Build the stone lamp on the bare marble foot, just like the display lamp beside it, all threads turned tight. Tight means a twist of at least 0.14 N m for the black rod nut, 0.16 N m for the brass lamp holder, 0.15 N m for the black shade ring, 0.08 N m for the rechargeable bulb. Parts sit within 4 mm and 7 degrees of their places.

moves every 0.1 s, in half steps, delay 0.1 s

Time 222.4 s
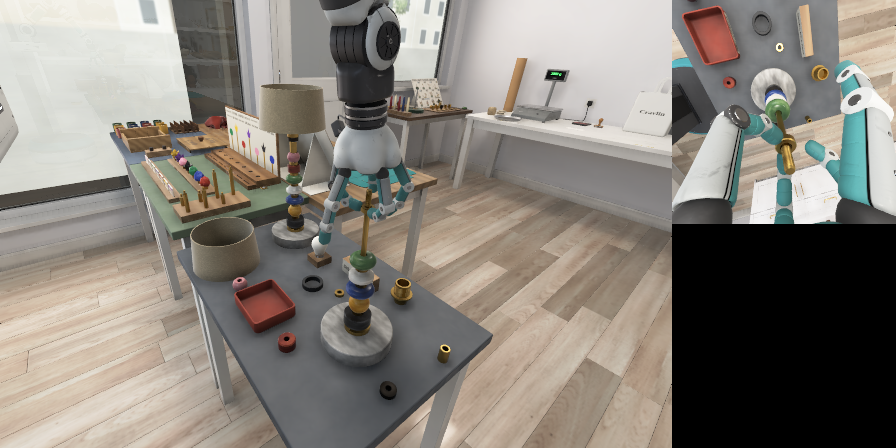C529 R514560370513598512587494451029t500484630i589471645m521528641r490514632l411471646e464413324

R500510497516500482500
R499508499516500482500
R499508499516500482500
R500510497516500482500
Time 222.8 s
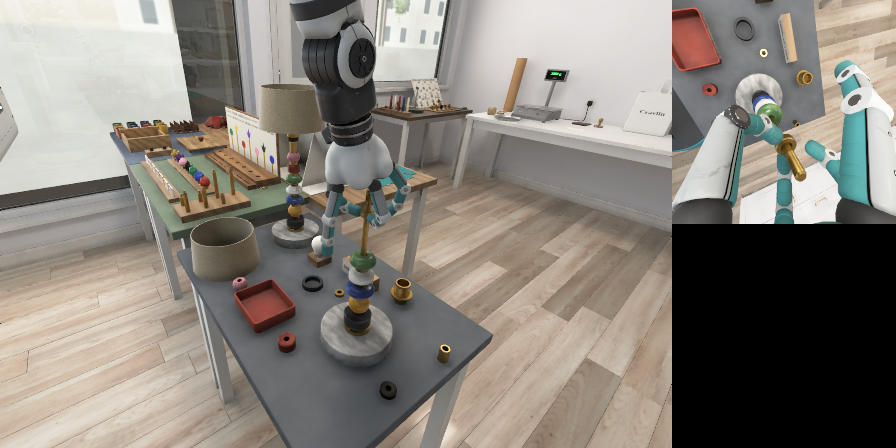C529 R514562371524594522586490450029t500484630i589471645m521528641r490514631l411471646e464413324

R500510497516500482500
R500510497516500482500
R498512496516500482500
R498516496516500482500
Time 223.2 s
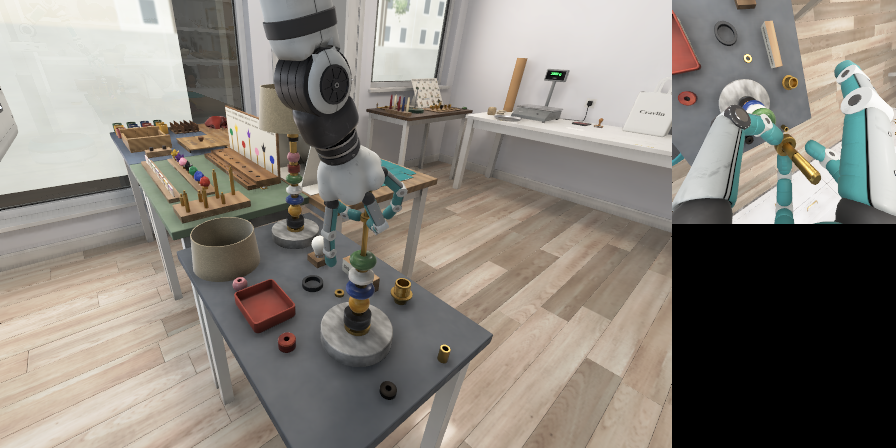C529 R515564371536587533584485448029t500484630i589471645m521528641r491514631l411471646e465414325

R500536497512500487500
R499556499507500493500
R499556499
R500542497
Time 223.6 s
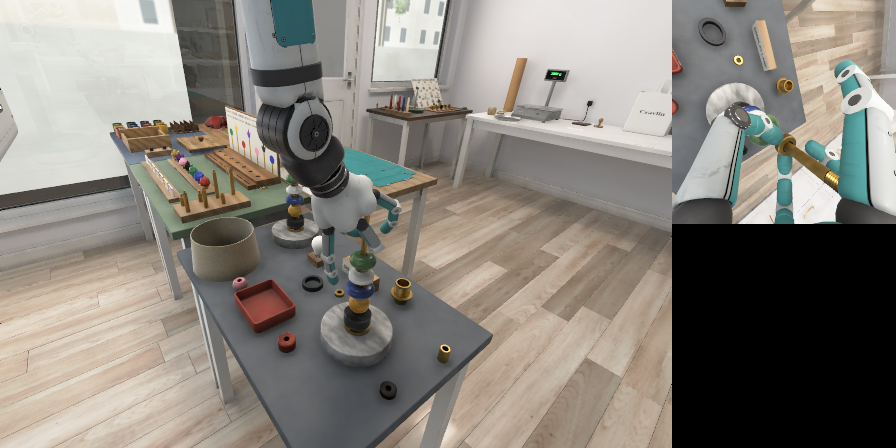C529 R515574371543581540583482447029t500484630i589471645m521528641r491515631l411471646e471424331

R500530497
R500520497
R500510497
R500502497
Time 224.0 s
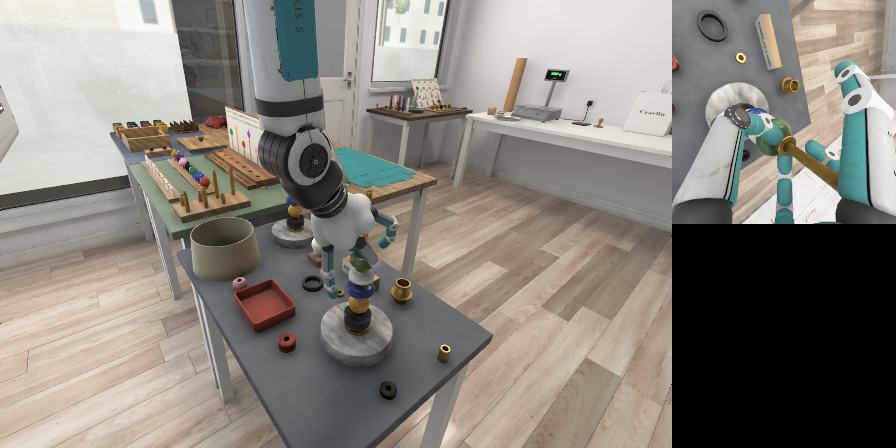C529 R515579371543581540583482447029t500484630i589471645m521528641r491515631l411471646e474428333

hold
hold
Rt500501499r501498499
Rt500500499r500499500
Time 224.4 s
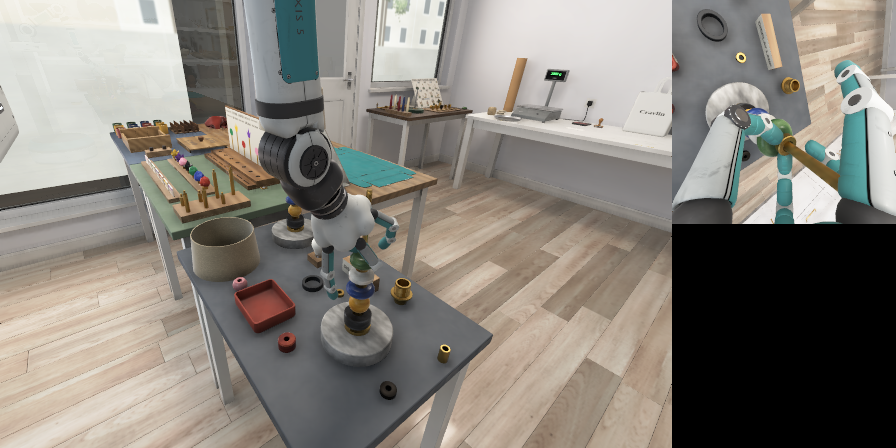C529 R515579371543581540583482447029t500484630i589471645m521528641r491515632l411471646e474429333

Rt500499500m500501501r500501500
Rt500499500m501501502r499501500
Rt500499500m501501502r499501500
Rt500498500m501501503r499501500
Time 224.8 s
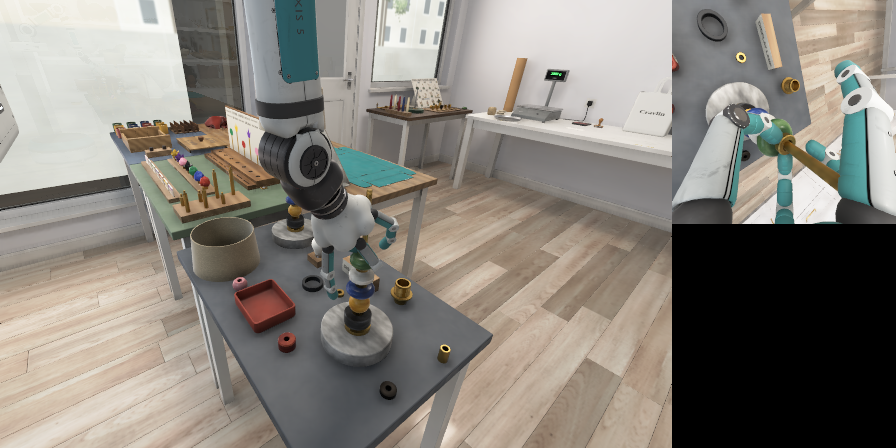C529 R515579371543581540583482447032t500483630i589471645m521530642r490516632l411471646e474428333

Rm500501501r499502500
Rm500500499r498502500
Rm499499498r499501500
R497498497m499498497
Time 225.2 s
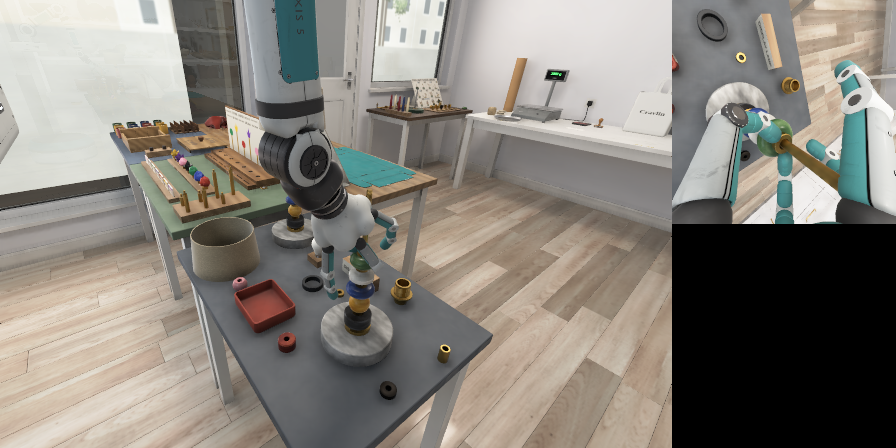C529 R515579371543581540583482447035t500481630i589471645m522530643r489517632l411471646e474428333

Rm499498497
R498498496m499498497
R491490489t500497501i507498497m499499497r499501500l493498496
R479474478t500493502i513496493m500500497r496504501l487496492
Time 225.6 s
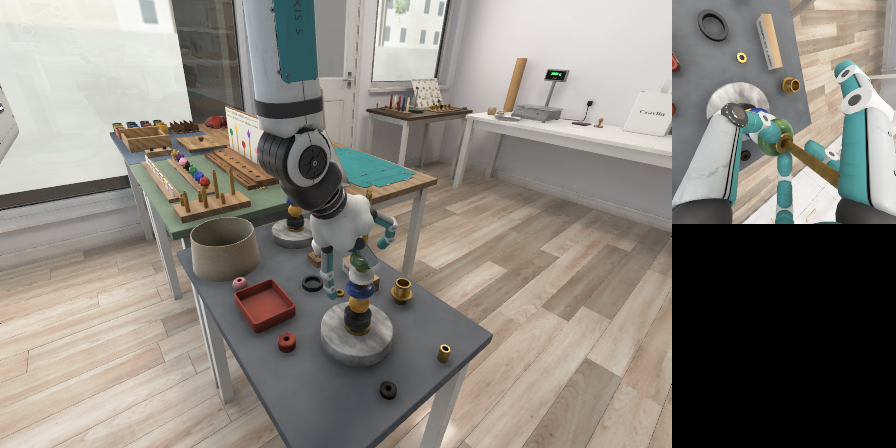C529 R514579371543581540583482447033t500481630i590471645m520527639r489517632l411471646e474428333

R468458467t500493502i513495492m500500497l485495491
R456446456t500495501i512495491m500500497l485495490
R457448458i511496491m500499497r498502500l489496492
R468460467i509497493m499499497l492498493
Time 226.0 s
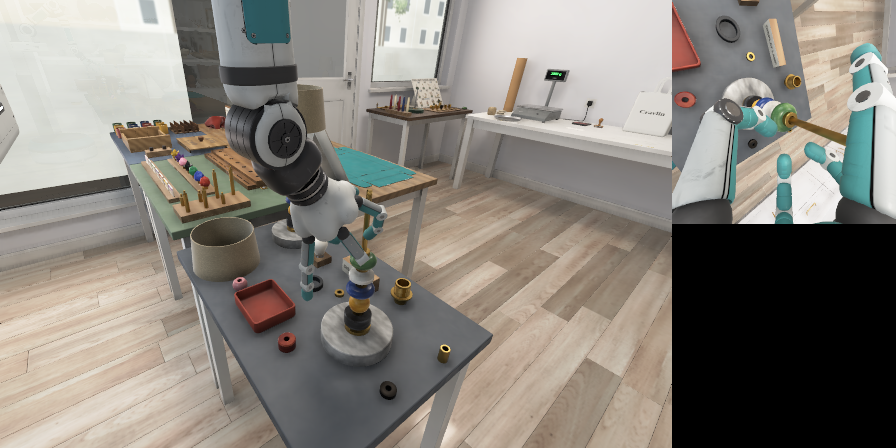C529 R506570363543581540583482447041t500474632i605466636m519527635r485521633l394465635e469420329

R481476479m499499498
Ri503499498m499498499l497499497
Rm499498499
Rm498498499
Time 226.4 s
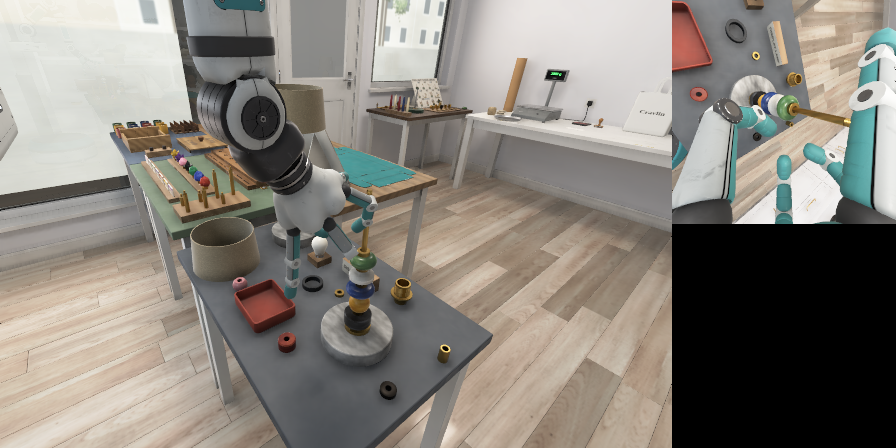C529 R503566360543581540583482447040t500473632i612463630m518525633r484522632l390464632e465414325

R499498499m498498500l496499496
Rt500497502i501500499m500500502r499502502l498499498
Rt500484511i495502504m508511511r491513511l505502504
R500498497t500462517i485505511m522530517r477531517l515505511
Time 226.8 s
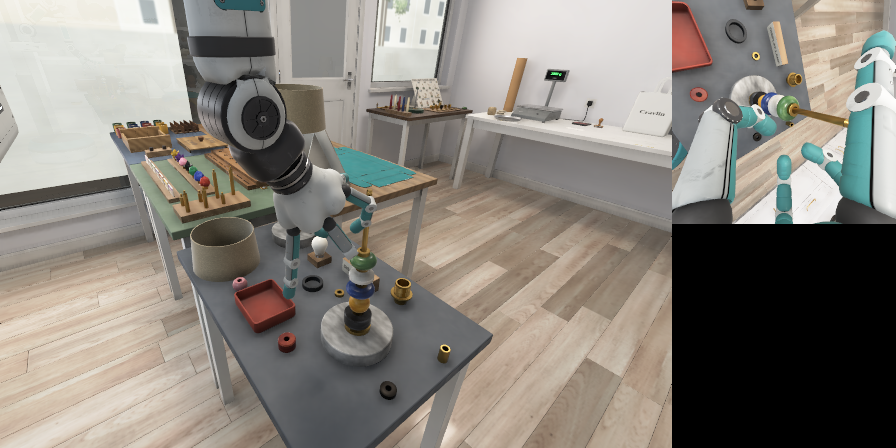C529 R503566360543581540583482447042t500471634i610464631m518524634r483523634l389464631e465414325

Rt500452512i479507513m531542512r468543512l521507513
Rt500459503i483506509m527537502r472538502l518506509
Rt500472497i491503503r484522497l509503503
hold
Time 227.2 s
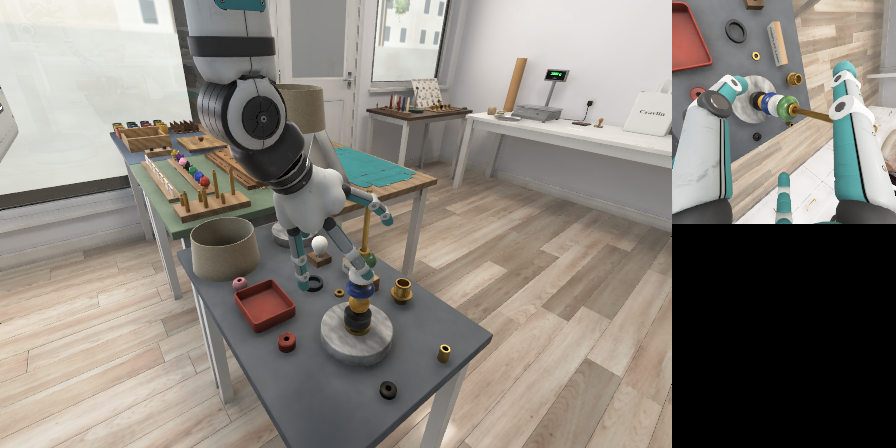C529 R503566360543581540583482447149t500419648i587472648m549567649r451568648l414472648e465414325

Rt500494499
hold
R491506492499498501500t500508500i497501500m498497500r502498500l503501500
R472518483495496506500t500512500i494502500m496494500r504495500l506502500
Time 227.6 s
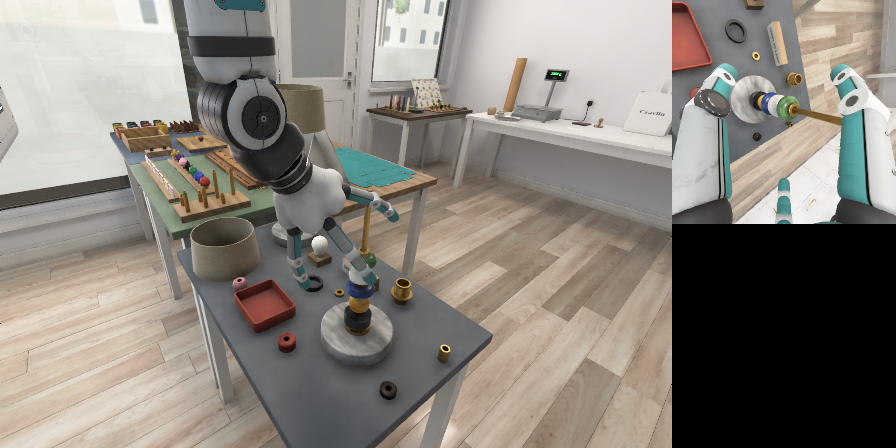C529 R503566360543581540583482447158t500410647i585472647m552572646r448572647l415472647e465414325

R454538476488494510500t500511500i491503500m494492500r505493500l509503500
R440560474481490518500t500508500i490503500m494492500r506492500l510503500
R437578480477488522500t500506500i490503500m494492500r506492500l510503500
R445584495473486524500t500505500i490503500m494491500r506492500l510503500
